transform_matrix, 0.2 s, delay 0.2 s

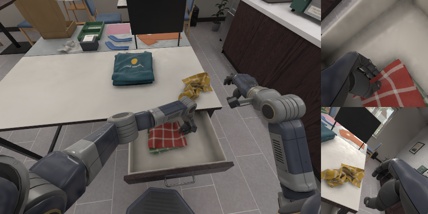R 539 -247 1022, 47 7 -88, 87 12 47, 52, tips 15 13 125, 21 81 125, 4 80 125, -13 81 122, -28 83 109. L 485 -89 717, -13 45 -88, -24 85 47, 11, tips 15 -35 123, 21 -61 125, 4 -62 125, -12 -61 121, -28 -64 110. Base. Head 5 52. Camera 109 5 1430, 61 5 -79, 9 -100 0
right matrix: -0.137 0.875 0.465 0.539 0.991 0.121 0.065 -0.247 0.001 0.470 -0.883 1.022; gripper: 0.052; thumb: 0.015 0.013 0.125; index: 0.021 0.081 0.125; middle: 0.004 0.080 0.125; ring: -0.013 0.081 0.122; little: -0.028 0.083 0.109
left matrix: -0.962 -0.239 -0.128 0.485 -0.271 0.851 0.450 -0.089 0.001 0.467 -0.884 0.717; gripper: 0.011; thumb: 0.015 -0.035 0.123; index: 0.021 -0.061 0.125; middle: 0.004 -0.062 0.125; ring: -0.012 -0.061 0.121; little: -0.028 -0.064 0.110
base: 0.000 0.000 0.000
head: 0.087 0.907

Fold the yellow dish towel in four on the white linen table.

right index: 0.021 0.080 0.125; ring: -0.013 0.082 0.122; little: -0.027 0.083 0.109
left matrix: -0.962 -0.243 -0.121 0.487 -0.271 0.866 0.419 -0.094 0.003 0.436 -0.900 0.720; gripper: 0.033; thumb: 0.015 -0.023 0.125; index: 0.021 -0.070 0.126; middle: 0.004 -0.071 0.126; ring: -0.012 -0.071 0.122; little: -0.028 -0.073 0.110
